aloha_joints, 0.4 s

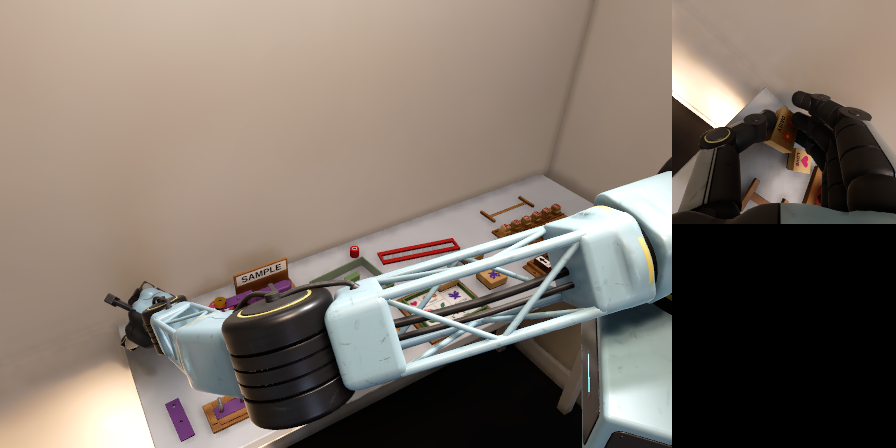R joints -37 99 -56 71 -4 -4 144, 996 -31 69, 70 -41 -58, -13 -87 47, 19, tips 0 -22 175, 30 18 177, 0 20 177, -30 24 178. Torso joints 778. Base. Camera 303 582 915, 29 -76 -59, -94 -35 0
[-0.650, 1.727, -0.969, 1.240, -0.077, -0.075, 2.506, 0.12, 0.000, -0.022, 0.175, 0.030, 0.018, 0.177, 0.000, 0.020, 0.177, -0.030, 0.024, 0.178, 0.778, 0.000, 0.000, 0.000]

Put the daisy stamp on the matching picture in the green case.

[-0.731, 1.680, -1.018, 1.614, -0.175, -0.497, 2.519, 0.02, 0.000, -0.017, 0.173, 0.030, 0.018, 0.177, 0.000, 0.018, 0.177, -0.030, 0.017, 0.176, 0.779, 0.000, 0.000, 0.000]
